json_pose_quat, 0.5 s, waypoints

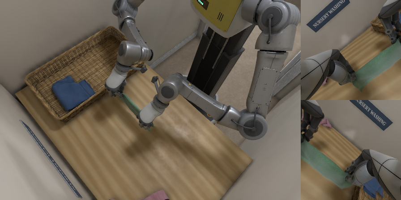R 576 -32 148, -8 -2 -100, 98 20 -8, 1, tips 16 37 135, 28 53 135, 6 57 137, -12 52 131. L 553 155 148, -8 -1 -100, -99 -6 8, 0, tips 17 -40 135, 20 -56 136, 6 -55 136, -11 -52 132. Base. Camera 809 440 1089, -31 -34 -89, -80 60 6
{"right": {"position": [0.576, -0.032, 0.148], "rotation": [0.024, -0.633, -0.773, 0.031], "gripper": 0.001, "thumb": [0.016, 0.037, 0.135], "index": [0.028, 0.053, 0.135], "middle": [0.006, 0.057, 0.137], "ring": [-0.012, 0.052, 0.131]}, "left": {"position": [0.553, 0.155, 0.148], "rotation": [0.030, 0.727, -0.685, -0.027], "gripper": 0.000, "thumb": [0.017, -0.040, 0.135], "index": [0.020, -0.056, 0.136], "middle": [0.006, -0.055, 0.136], "ring": [-0.011, -0.052, 0.132]}, "base": [0.000, 0.000, 0.000]}

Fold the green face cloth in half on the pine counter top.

{"right": {"position": [0.545, -0.036, 0.142], "rotation": [0.041, -0.633, -0.772, 0.049], "gripper": 0.000, "thumb": [0.020, 0.067, 0.123], "index": [0.021, 0.038, 0.129], "middle": [0.005, 0.046, 0.131], "ring": [-0.012, 0.051, 0.131]}, "left": {"position": [0.521, 0.151, 0.141], "rotation": [0.047, 0.726, -0.684, -0.045], "thumb": [0.020, -0.069, 0.123], "index": [0.021, -0.038, 0.128], "middle": [0.006, -0.046, 0.131]}}
